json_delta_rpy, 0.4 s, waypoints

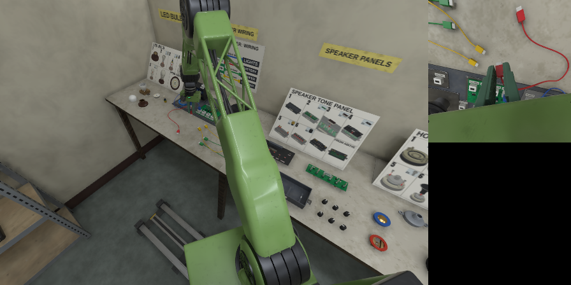R 896 47 96, -15 8 -99, 46 89 0, 15. Base. Camera 16 171 785, 65 -20 -74, -29 -96 0

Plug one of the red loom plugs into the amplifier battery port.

{"arm": {"position": {"x": 21.4, "y": -24.8, "z": -0.8}, "rotation": {"roll": -7.1, "pitch": -13.1, "yaw": -8.0}, "grip": 0.00}, "base": {"forward": 0.0, "left": -0.2, "turn_left": 0.0}}
